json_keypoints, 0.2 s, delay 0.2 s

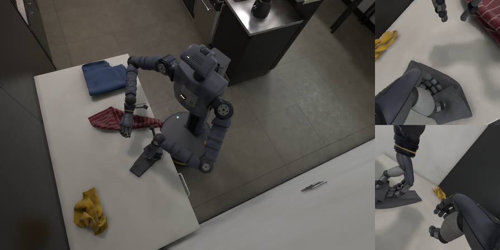R 486 -157 874, 40 31 -86, 69 52 51, 30, tips 15 24 124, 21 69 125, 4 69 125, -13 70 122, -28 72 109. L 447 22 811, -29 13 -95, -86 39 32, 25, tips 14 -26 124, 21 -66 125, 4 -66 125, -12 -67 122, -27 -69 109. Base. Camera 740 382 2252, -38 -20 -90, -67 74 11
{"right": {"points": [438.0, -194.0, 977.8, 469.2, -170.3, 861.7, 503.4, -144.3, 886.8], "thumb": [15.1, 24.4, 124.1], "index": [20.8, 68.9, 125.2], "middle": [4.1, 69.4, 124.8], "ring": [-12.5, 70.4, 121.9], "little": [-28.0, 72.2, 109.3]}, "left": {"points": [481.1, 5.6, 925.2, 427.1, 30.4, 818.5, 466.0, 12.6, 804.2], "thumb": [14.3, -25.9, 124.3], "index": [21.0, -65.8, 125.2], "middle": [4.2, -66.2, 125.3], "ring": [-12.3, -66.7, 121.6], "little": [-27.4, -69.0, 109.4]}, "base": [0.0, 0.0, 0.000]}

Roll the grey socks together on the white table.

{"right": {"points": [437.9, -194.0, 977.9, 469.0, -170.3, 861.7, 503.3, -144.3, 886.9], "thumb": [14.7, 24.8, 124.3], "index": [20.8, 69.1, 125.2], "middle": [4.1, 69.3, 124.8], "ring": [-12.5, 70.3, 121.9], "little": [-27.9, 72.0, 109.3]}, "left": {"points": [462.9, 14.6, 929.2, 426.0, 31.2, 813.1, 474.2, 9.1, 806.9], "thumb": [15.4, -22.9, 124.3], "index": [21.0, -70.8, 125.2], "middle": [4.2, -71.1, 125.3], "ring": [-12.3, -71.5, 121.6], "little": [-27.4, -72.8, 109.4]}, "base": [-0.2, 0.0, -0.001]}
